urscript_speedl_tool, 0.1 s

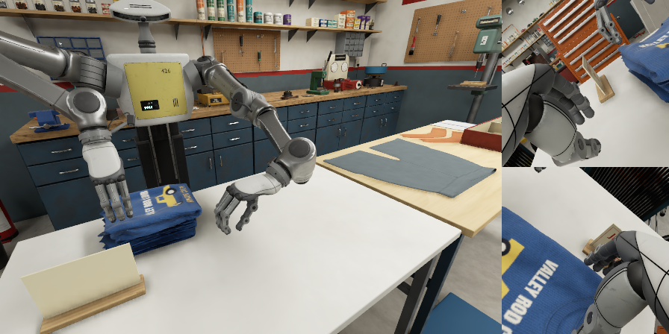R -340 308 517, -11 97 20, 50 22 -84, 104, tips 9 -10 133, 25 112 135, 6 112 135, -11 114 131. L -56 352 458, -37 91 -20, 79 42 44, 29, tips 15 -28 134, 25 -73 135, 7 -73 135, -11 -74 131. Base. Camera 450, -1 41 91, 100 3 0

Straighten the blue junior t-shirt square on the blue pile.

speedl(in_tool([0.013, -0.006, 0.061, 0.00, 0.00, 0.00]), a=5) # right
rq_move(0) # right
set_thumb([0.000, 0.000, 0.000]) # right
set_index([0.000, 0.000, 0.000]) # right
set_middle([0.000, 0.000, 0.000]) # right
set_ring([0.000, 0.000, 0.000]) # right
speedl(in_tool([0.000, 0.000, 0.000, 0.00, 0.00, 0.00]), a=5) # left
rq_move(184) # left
set_thumb([0.000, 0.000, 0.000]) # left
set_index([0.000, 0.000, 0.000]) # left
set_middle([0.000, 0.000, 0.000]) # left
set_ring([0.000, 0.000, 0.000]) # left
set_base([0.000, 0.000, 0.00])
